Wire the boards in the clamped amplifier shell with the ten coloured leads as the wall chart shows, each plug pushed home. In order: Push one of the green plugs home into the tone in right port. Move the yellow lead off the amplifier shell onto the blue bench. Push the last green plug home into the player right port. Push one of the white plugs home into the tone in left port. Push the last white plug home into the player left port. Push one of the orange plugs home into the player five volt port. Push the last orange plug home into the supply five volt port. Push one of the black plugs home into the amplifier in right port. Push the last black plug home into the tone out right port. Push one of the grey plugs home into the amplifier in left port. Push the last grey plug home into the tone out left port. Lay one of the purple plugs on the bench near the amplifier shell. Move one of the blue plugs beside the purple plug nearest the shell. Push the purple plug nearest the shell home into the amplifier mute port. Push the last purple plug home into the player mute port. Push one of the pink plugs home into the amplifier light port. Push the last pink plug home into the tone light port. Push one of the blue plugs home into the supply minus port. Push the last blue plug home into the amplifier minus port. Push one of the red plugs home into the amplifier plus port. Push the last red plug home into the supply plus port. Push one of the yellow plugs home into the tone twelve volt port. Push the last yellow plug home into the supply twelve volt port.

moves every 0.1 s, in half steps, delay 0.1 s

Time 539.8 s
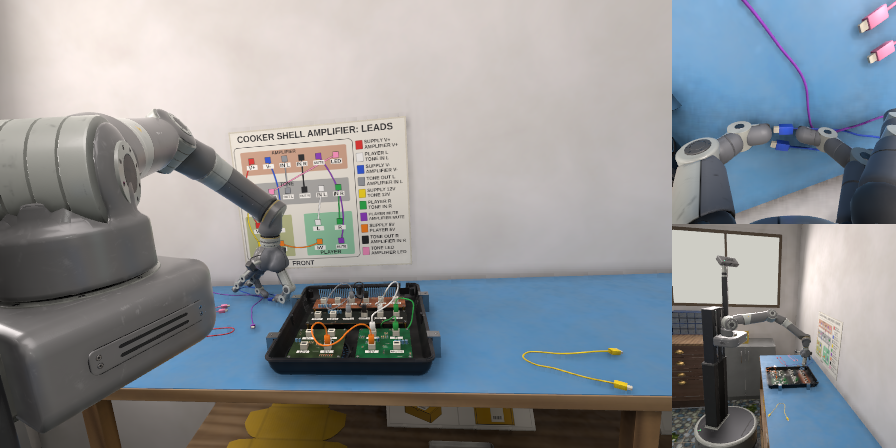C511 R438605520490599506415488552029t500473658i530625657m500525660r470623659e412486438

Rm500495500
Rt500499500m500495500
Rm500494500
hold
R501502498m500494499
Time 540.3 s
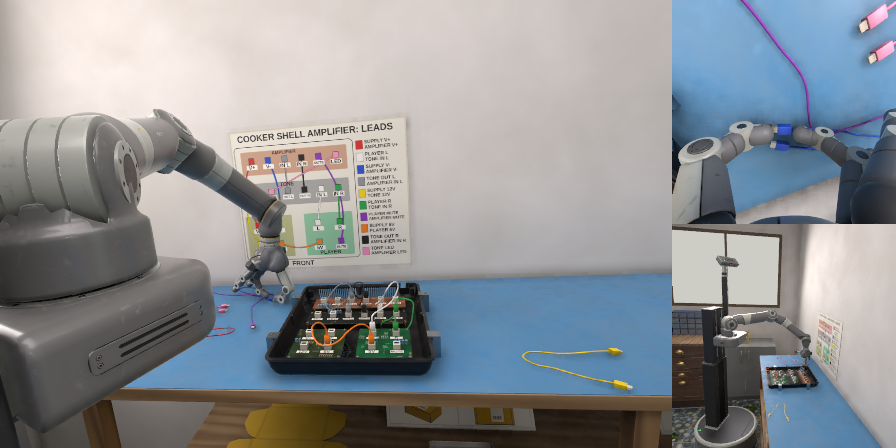C511 R438605520490599506415488552023t500475658i530625657m500521661r470622660e412486438

Rt500502500i500499501m500496498r500502498
Rt500505499i500495505m500494496r500499500
Ri500493506r500498502
Ri500493506m500494497r500498502
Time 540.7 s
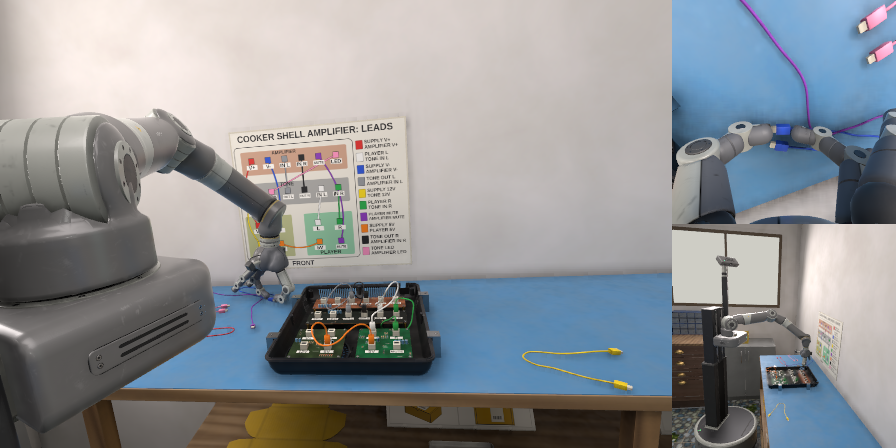C511 R438605520490599506415488552022t500474658i530624658m500519661r470621661e412486438

Ri500495504r500499500
Ri500495504r500499500
Rr500499501
Ri500497502r500494504
